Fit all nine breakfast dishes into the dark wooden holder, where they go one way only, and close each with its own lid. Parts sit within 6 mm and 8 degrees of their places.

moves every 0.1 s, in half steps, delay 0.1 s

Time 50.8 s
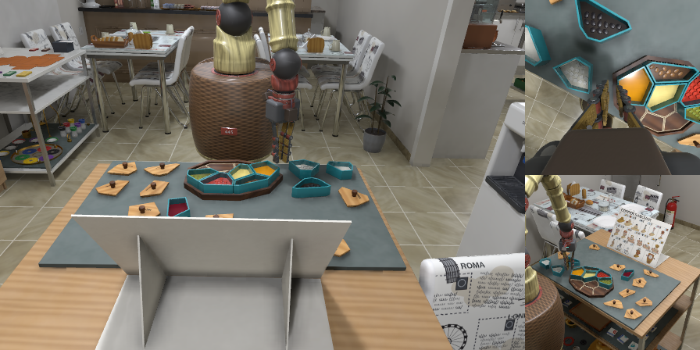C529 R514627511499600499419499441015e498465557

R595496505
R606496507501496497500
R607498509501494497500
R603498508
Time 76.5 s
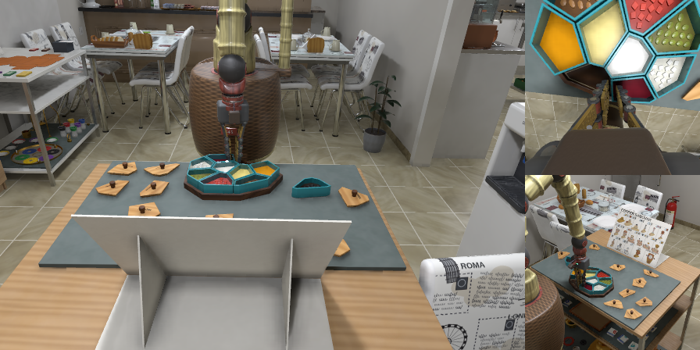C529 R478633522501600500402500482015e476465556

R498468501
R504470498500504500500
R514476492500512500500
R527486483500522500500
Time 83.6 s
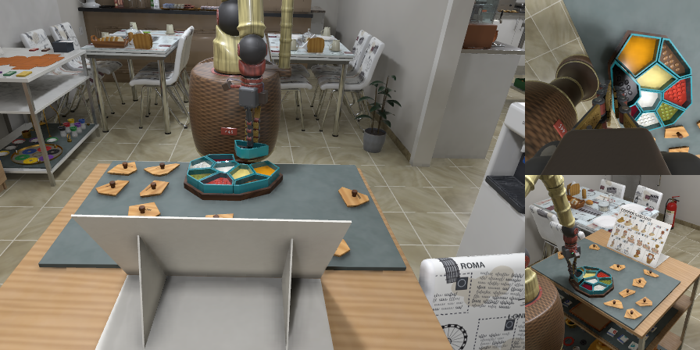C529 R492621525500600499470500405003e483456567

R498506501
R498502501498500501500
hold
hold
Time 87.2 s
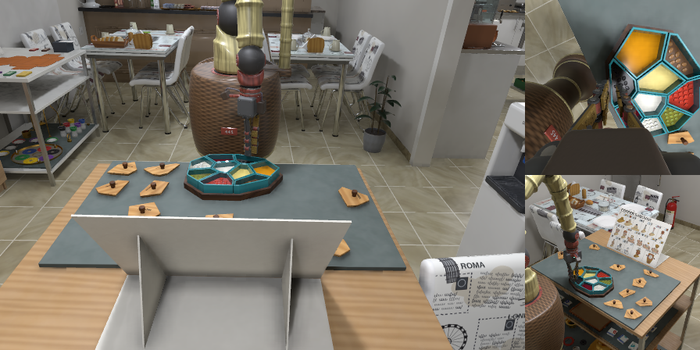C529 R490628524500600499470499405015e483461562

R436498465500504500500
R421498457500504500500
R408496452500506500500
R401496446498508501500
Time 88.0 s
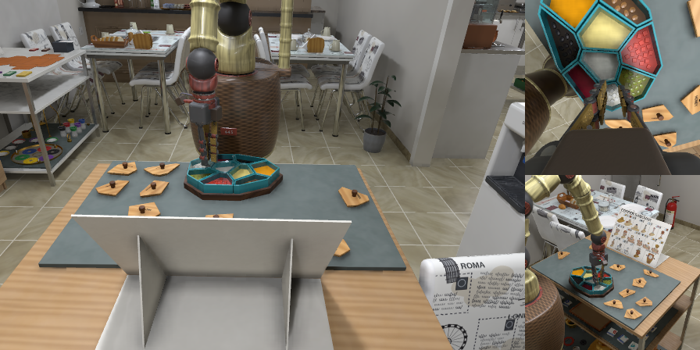C529 R456627504501600500462500407024e463465553

R401498446499506503500
R404498449499506503500
R415502453499506503500
R429508460499506503500
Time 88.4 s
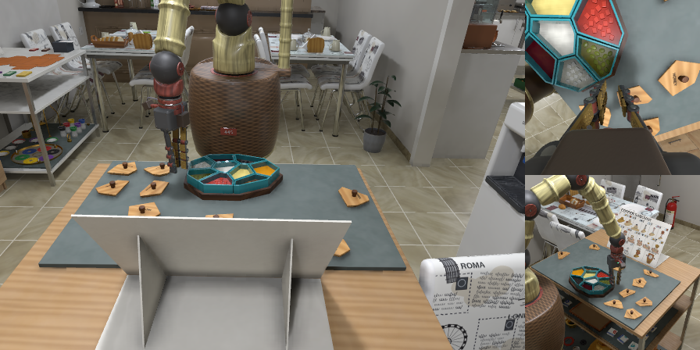C529 R438627494501600500459501409024e451471548

R447514471
R464518479498502501500
R478516490498502501500
R492510497
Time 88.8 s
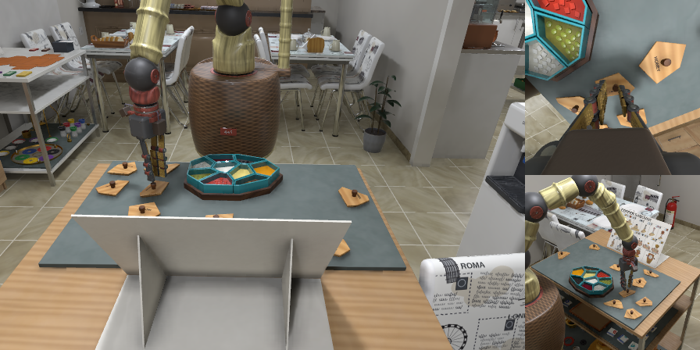C529 R423630486501600500455500410024e444477544

R500504500
hold
hold
R501496502
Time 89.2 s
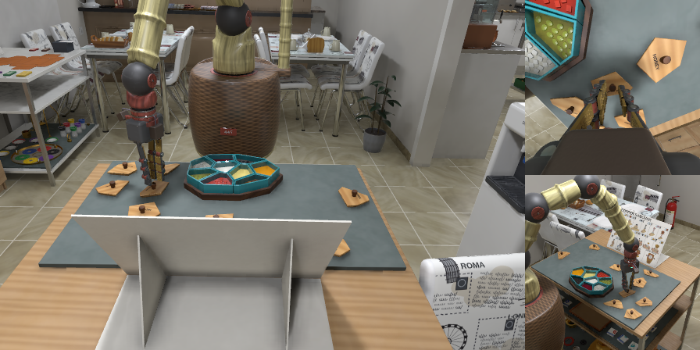C529 R422632485500600500455500411024e444478543

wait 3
R503496503
hold
R503496501
hold
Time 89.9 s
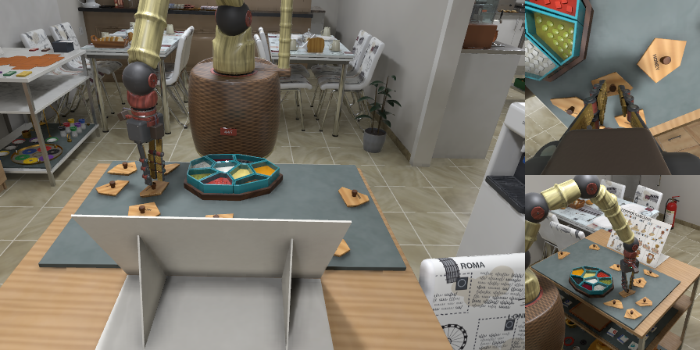C529 R422632485500600500455500411024e444478543

hold
R501502502
R502508504
R500520504
R499526503500500500476
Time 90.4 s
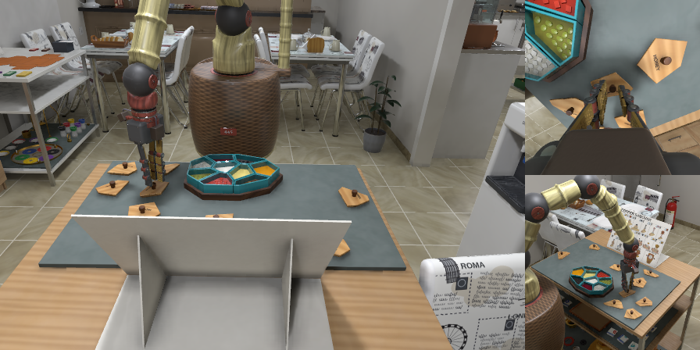C529 R422633485500600500455500411024e444479543

R502524504
R501514502
R501504502
hold
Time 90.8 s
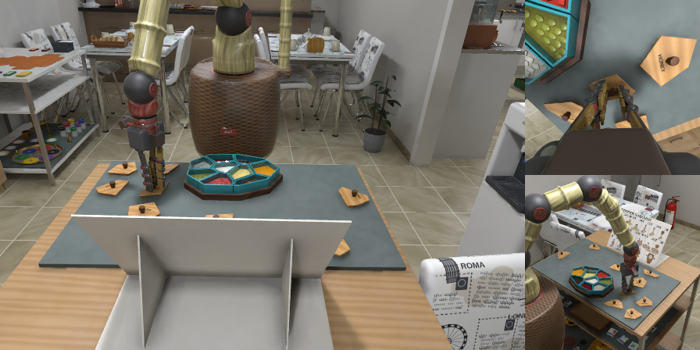C529 R422638485500600500455500411022e443482541

hold
R502494505
R505482506500502500500
R510460508500506500500
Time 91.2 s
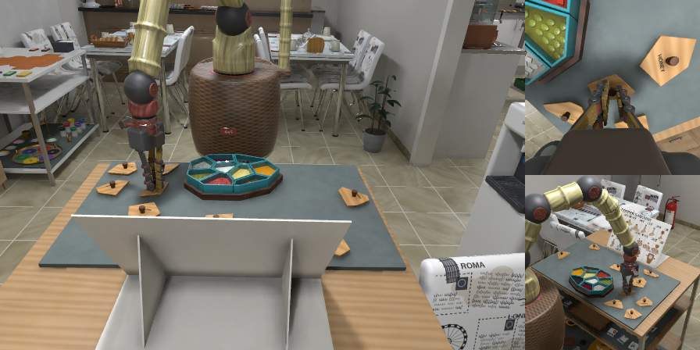C529 R422638485500600500455500411013e443482541

R517442514500512500500
R530436524500522500500
R543442533500532500500
R556456545502540499500
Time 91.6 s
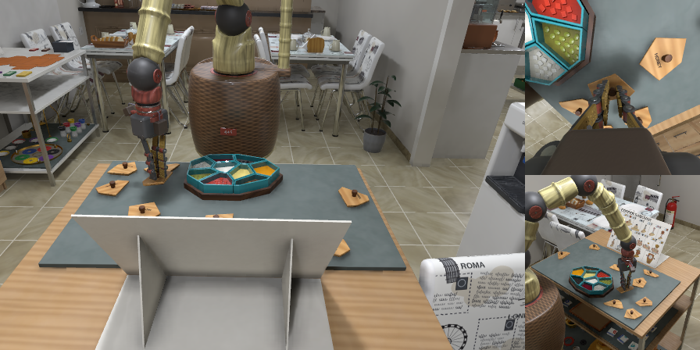C529 R426629488500600499447499415013e446474546

R566474554502548499500
R572488557502554499500
R576494560502558499500
R576496562501558497500
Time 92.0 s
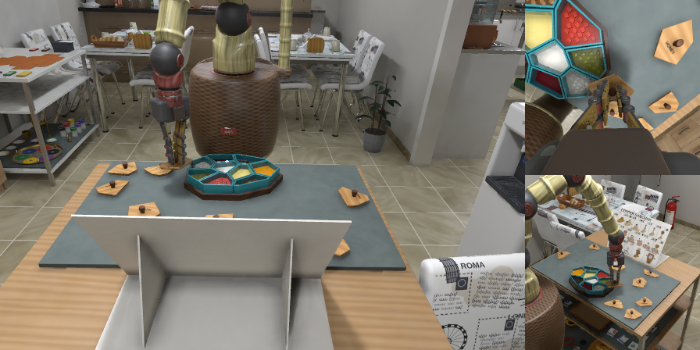C529 R439623498499600499422499438013e454465554

R576498562499558498500
R573498559499556498500
R569496555501552497500
R559496548501546497500
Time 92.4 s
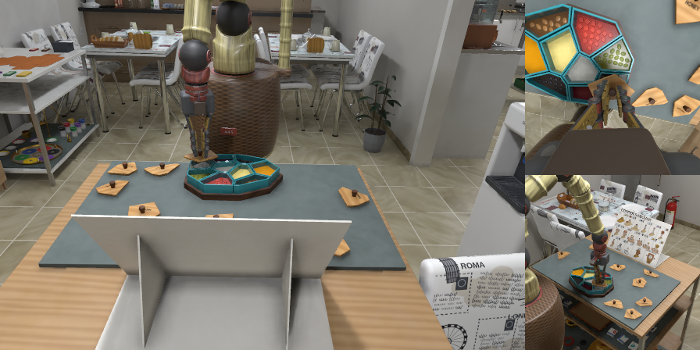C529 R455623511500600499403499475013e463461560

R546498538501538497500
R533500529502526499500
R522502519500518500500
R511506510
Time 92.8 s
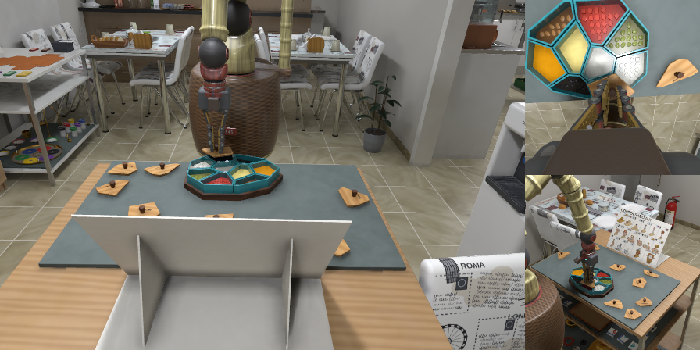C529 R466623519500600500400500503013e468459563

R502510505499504498500
R497508503
R496506502
hold
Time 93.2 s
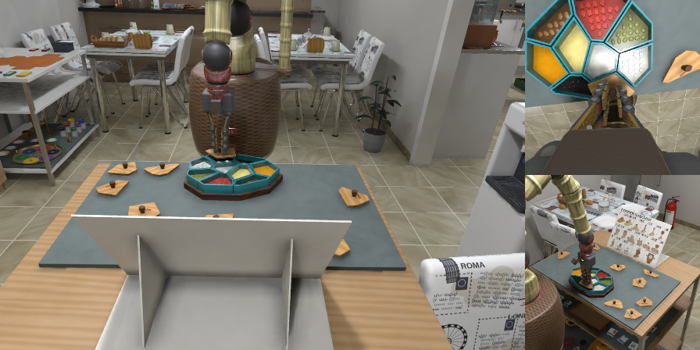C529 R467625520500600499400501507013e469460562

hold
hold
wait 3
R496498502
hold
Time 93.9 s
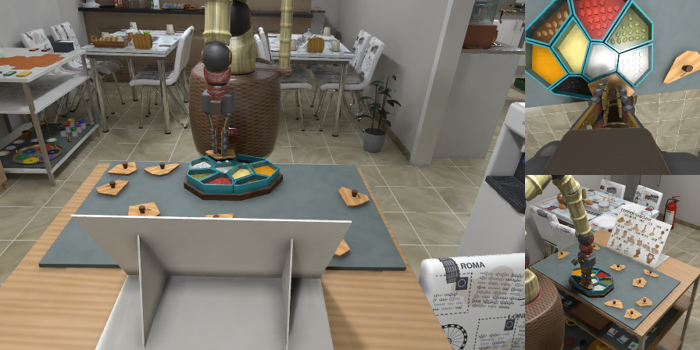C529 R467626520500600499400501507013e469460562

hold
R498496501
hold
R498498501
R499500503
R499502503
